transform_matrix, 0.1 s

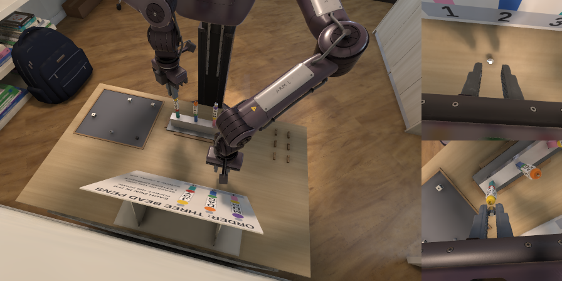R 341 -67 259, 0 0 -100, 49 87 0, 11. L 517 156 113, 0 0 -100, 0 -100 0, 28. Base. Camera 799 142 786, -50 -7 -86, -22 97 5
right matrix: -0.870 0.493 -0.003 0.341 0.493 0.870 0.003 -0.067 0.004 0.001 -1.000 0.259; gripper: 0.011
left matrix: 1.000 -0.003 -0.001 0.517 -0.003 -1.000 0.004 0.156 -0.001 -0.004 -1.000 0.113; gripper: 0.028
base: 0.000 0.000 0.000

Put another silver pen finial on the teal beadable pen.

right matrix: -0.870 0.493 -0.003 0.336 0.493 0.870 0.003 -0.065 0.004 0.001 -1.000 0.258; gripper: 0.000
left matrix: 1.000 -0.003 -0.001 0.517 -0.003 -1.000 0.004 0.157 -0.001 -0.004 -1.000 0.113
